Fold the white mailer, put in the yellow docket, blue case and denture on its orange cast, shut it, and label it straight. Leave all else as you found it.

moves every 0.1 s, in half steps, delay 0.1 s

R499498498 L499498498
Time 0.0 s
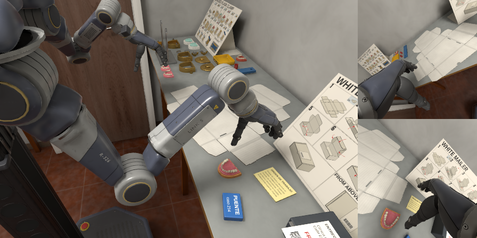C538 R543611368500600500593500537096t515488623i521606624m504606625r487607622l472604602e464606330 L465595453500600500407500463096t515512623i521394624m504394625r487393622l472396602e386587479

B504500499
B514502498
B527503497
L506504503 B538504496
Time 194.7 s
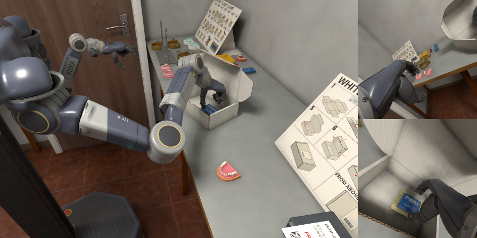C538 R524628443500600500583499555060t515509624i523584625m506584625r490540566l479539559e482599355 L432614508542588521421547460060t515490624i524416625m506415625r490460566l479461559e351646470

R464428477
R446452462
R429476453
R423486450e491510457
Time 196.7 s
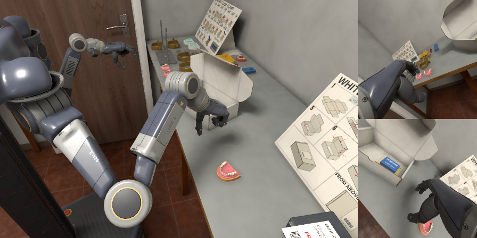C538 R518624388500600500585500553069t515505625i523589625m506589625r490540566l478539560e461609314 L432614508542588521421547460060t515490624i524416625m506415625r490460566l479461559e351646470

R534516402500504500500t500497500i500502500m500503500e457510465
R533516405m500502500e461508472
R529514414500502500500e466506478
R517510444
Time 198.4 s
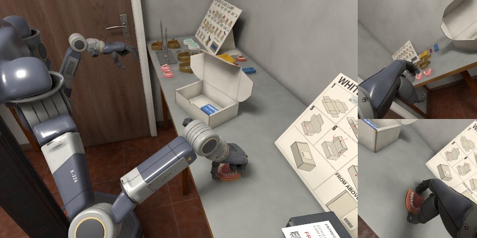C538 R527644365500600500587500550073t515502625i523591625m506591625r490540566l478539560e445620309 L432614508542588521421547460060t515490624i524416625m506415625r490460566l479461559e351646470

R497500499
Rt500503500i500496500m500496500
Rt500511500i500488500m500488500
Rt500511500i500488500
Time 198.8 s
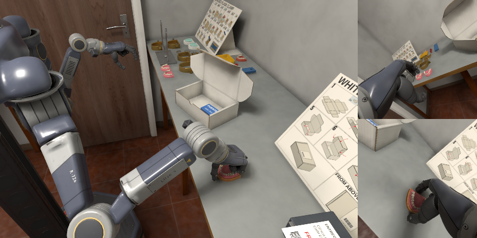C538 R527644365501600500587499550065t515506625i523586625m506588625r490540566l478539560e445620309 L432614508542588521421547460060t515490624i524416625m506415625r490460566l479461559e351646470

Rt500511500i500490500m500489500
Rt500498500i500501500m500499500
Rt501505500i500498500m500498500r500500499l501500499
Rt501513499i500495499m500495499r500500497l501500497
Rt501519498i499491499m500493498
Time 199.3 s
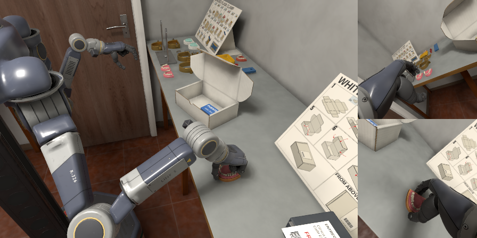C538 R527644365500600500587500550056t515510625i524580625m506581625r490540565l479539558e445620309 L432614508542588521421547460060t515490624i524416625m506415625r490460566l479461559e351646470

Rr500500497l501500497
Rt501519498i499490499m500491498r500500497
Rr500500497l500500498
Rr500500497l500500498
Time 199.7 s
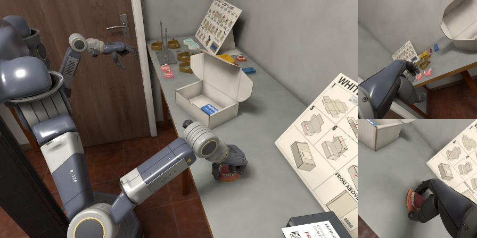C538 R527644364500600500587500550054t515511624i524580625m507581625r490540562l479539555e445620309 L432614508542588521421547460060t515490624i524416625m506415625r490460566l479461559e351646470

hold
Rr500501497l500501498
R497498499
R497482499
R498462501r500501499l500501499
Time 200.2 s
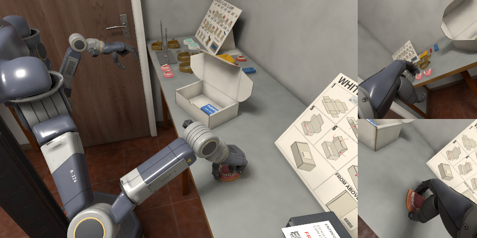C538 R527644364500600500587500550054t515511624i524580625m507581625r490541558l479540552e445619309 L432614508542588521421547460060t515490624i524416625m506415625r490460566l479461559e351646470

R498434501
R497414499
R497404499m499491499r499501499l500501499e538446485
R498410501e534446487
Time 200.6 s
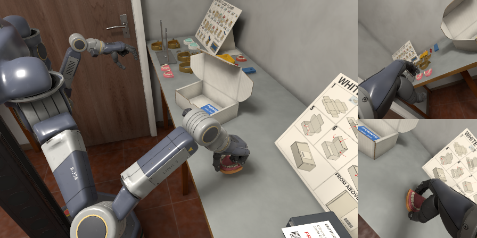C538 R527629364500600500587500550054t515511624i524580625m507581625r490541557l478541552e451611306 L432614508542588521421547460060t515490624i524416625m506415625r490460566l479461559e351646470

R498444501e522466494
R498480501
hold
hold
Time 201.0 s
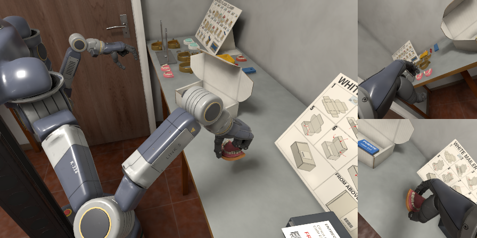C538 R527619364500600500587500550054t515510625i524580625m506580625r490542556l478542551e454606306 L432614508542588521422547460060t515490624i524416625m506415625r490460566l479461559e351646471

R484498541500498500500
R471498586
R466498605500498500500e539494533
R466498602500498500500e541490536
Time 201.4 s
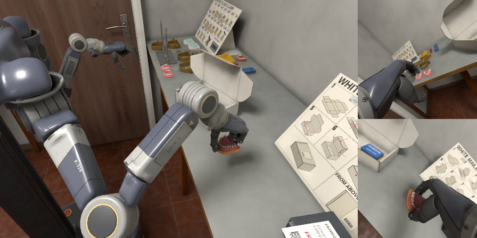C538 R524619373500600500586500550054t515510625i524580625m506580625r490542556l478542551e457607309 L432614508542588521421547460060t515490624i524416625m506415625r490460566l479461559e351646471

R467496600e545490543
R466496598500498500500e549488550
R465496601500496500500e548488556
R465496601e547486563
